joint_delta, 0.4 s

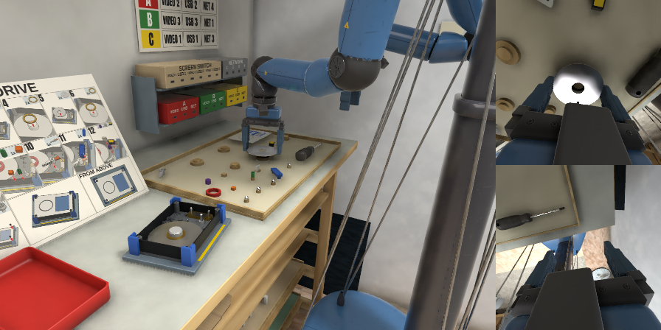R joints 4 -35 137 0 -102 -1, 221 -226 152, 0 0 -100, -6 -100 0, 94. L joints -31 3 87 0 -90 -45, 403 25 42, 0 0 -100, -97 -25 0, 91. Torso joints 845. Base. Camera -31 899 360, 45 -82 -36, -87 -49 2

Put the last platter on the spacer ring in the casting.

R497500500500500503500 L588438637503423532488 B500500500
